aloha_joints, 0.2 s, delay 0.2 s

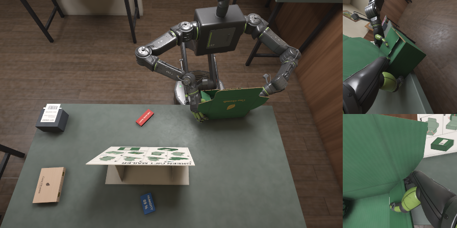R joints 92 64 -95 116 55 -46 114, 541 -183 828, 24 68 -69, 87 -46 -15, 61, tips 18 8 125, 20 83 125, 5 84 125, -13 104 122, -28 79 109. L joints 76 36 -70 87 105 -62 -62, 530 54 804, 28 -17 -95, 18 98 -13, 3, tips 16 -47 119, 21 -65 123, 5 -65 123, -13 -68 121, -27 -75 109. Torso joints 227. Base. Camera 990 -486 1763, -45 9 -89, 18 98 1
[1.335, 0.629, -1.226, 1.525, 1.838, -1.074, -1.076, 0.03, 0.016, -0.047, 0.119, 0.021, -0.065, 0.123, 0.005, -0.065, 0.123, -0.013, -0.068, 0.121, -0.027, -0.075, 0.109, 1.599, 1.110, -1.661, 2.018, 0.960, -0.804, 1.992, 0.63, 0.018, 0.008, 0.125, 0.020, 0.083, 0.125, 0.005, 0.084, 0.125, -0.013, 0.104, 0.122, -0.028, 0.079, 0.109, 0.227, 0.000, 0.000, 0.000]

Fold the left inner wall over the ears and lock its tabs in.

[1.340, 0.599, -1.222, 1.472, 1.843, -1.087, -1.100, 0.00, 0.021, -0.072, 0.103, 0.020, -0.049, 0.119, 0.004, -0.055, 0.121, -0.013, -0.064, 0.121, -0.027, -0.072, 0.109, 1.598, 1.083, -1.661, 1.972, 0.980, -0.796, 1.958, 0.47, 0.015, 0.010, 0.125, 0.021, 0.083, 0.125, 0.004, 0.081, 0.125, -0.012, 0.104, 0.122, -0.027, 0.079, 0.109, 0.227, 0.000, 0.000, -0.001]
